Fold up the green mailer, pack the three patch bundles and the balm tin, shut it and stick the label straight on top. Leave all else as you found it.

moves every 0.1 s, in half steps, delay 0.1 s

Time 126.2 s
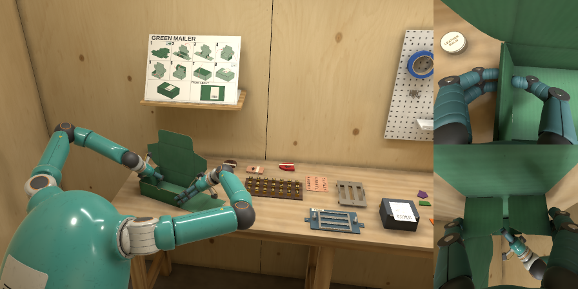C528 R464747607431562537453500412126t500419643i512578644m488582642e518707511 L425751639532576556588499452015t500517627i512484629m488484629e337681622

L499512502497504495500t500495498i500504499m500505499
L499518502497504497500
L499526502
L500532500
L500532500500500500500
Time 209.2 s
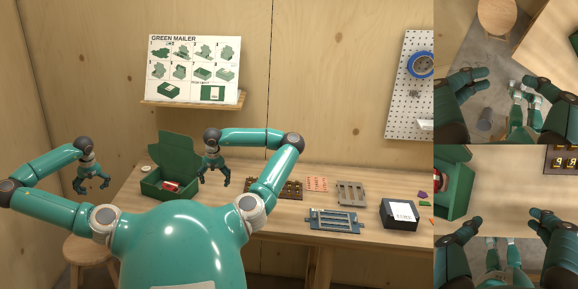C528 R494725591502598519600500490080t500450646i512548647m488547647e567671570 L372724577494598518594500535050t500535632i512467632m488467632e332677507

B500501498
B501506494
B502512487
B503518480
B503523474
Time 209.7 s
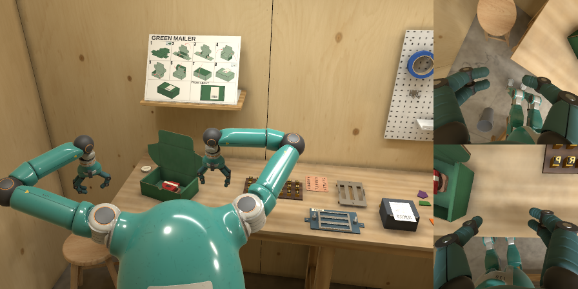C528 R494725591503598519599500488080t500450646i512548647m488547647e566671567 L372724580494598518595500533050t500535632i512467632m488467632e328677512

B504528469
B505531465
B506533462
B506534461
B506535461
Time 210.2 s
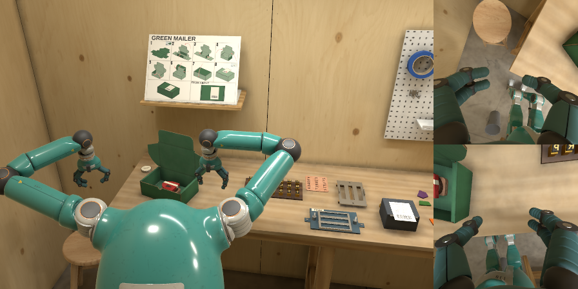C528 R491725588505598518597500475080t500450646i512548647m488547647e560671554 L369724593496598519598500520050t500535632i512467632m488467632e317677532

B505533463
B505531465
B505527469
B504523474
B503518480
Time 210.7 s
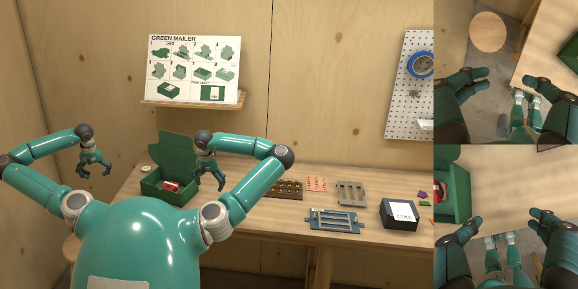C528 R488725586507598517593500462080t500450646i512548647m488547647e552671544 L368724607499598519600500507050t500535632i512467632m488467632e309677552

B502512486
B501506493
B499503496
B498506492
B498512485
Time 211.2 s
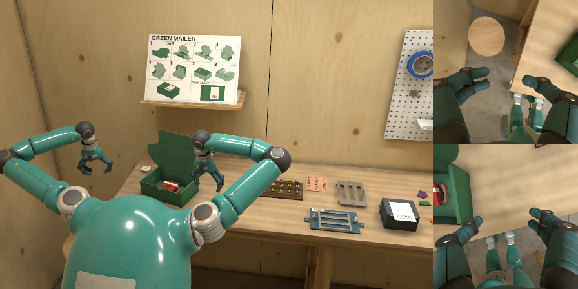C528 R488725585508598517591500459080t500450646i512548647m488547647e550671540 L369724611500598519600500503050t500535632i512467632m488467632e307677558

B497519478
B496525472
R498500499 B495530466
B495533462
B495534460
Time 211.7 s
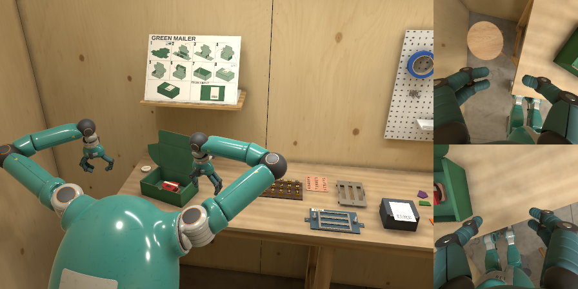C528 R485725578510598516586500448080t500450646i512548647m488547647e541671527 L369724618502598519600500491050t500535632i512467632m488467632e302677572

B495534459
B495534460
B495532462
B495529465
B496525470
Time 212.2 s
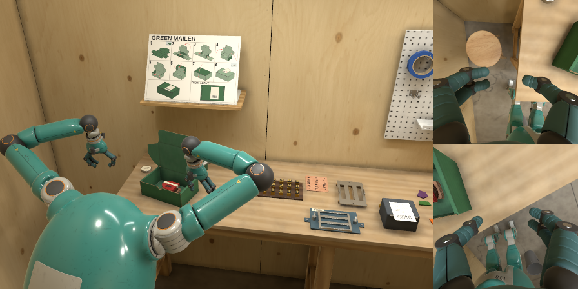C528 R479725571512598514577500436080t500450646i512548647m488547647e528671512 L371724627505598519597500477050t500535632i512467632m488467632e298677592

B497520476
B497515483
B498508490
hold
hold
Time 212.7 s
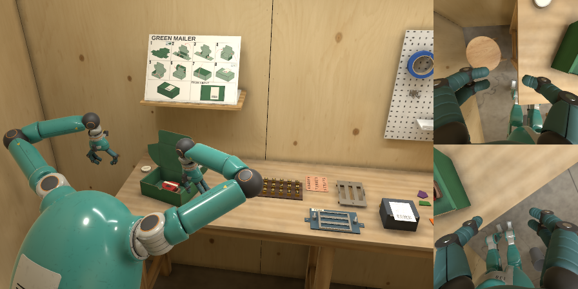C528 R477725568513598514573500432080t500450646i512548647m488547647e522671507 L372724631506598518596499471050t500535632i512467632m488467632e297677599

hold
hold
hold
hold
hold
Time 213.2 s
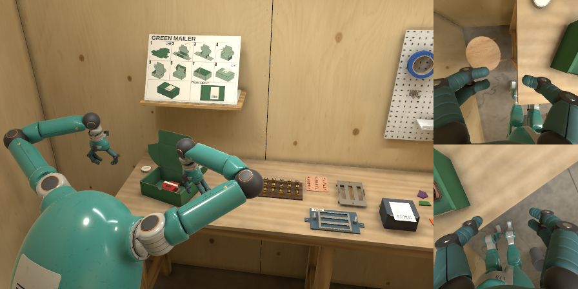C528 R477725568513598514573500432080t500450646i512548647m488547647e523671507 L372724631506598518596500471050t500535632i512467632m488467632e297677599

Lt500501501i500499501m500499501
Lt500508507i500492507m500492507
Lt500521514i500478514m500478514
Lt500529513i500467513m500467513
Lt500526507i500470506m500470506
Lt500518501i500483501m500483501
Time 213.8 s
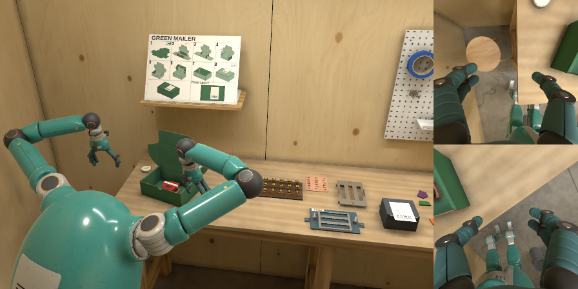C528 R477725568513598514573500432080t500450646i512548647m488547647e523671507 L372724631506598518596500471119t500567647i512430647m488430647e297677599

Lt500511498i500493499m500493499
Lt500506499
Li500499500m500499500
hold
L503500503500504500500t500492500i500508500m500507500
